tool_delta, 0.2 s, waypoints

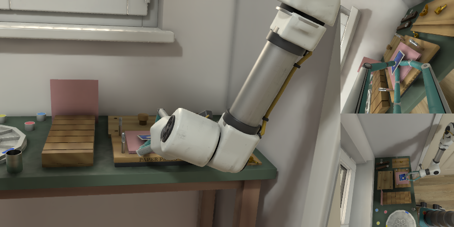R -17 329 838, -20 38 90, 8 93 -37, 13, tips 0 -13 200, 12 7 199, -10 6 199. Base. Camera 380, 2 30 95, 100 -5 0

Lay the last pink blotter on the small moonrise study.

R500499500496500500501t500500500i501501500m500500500 B500500500
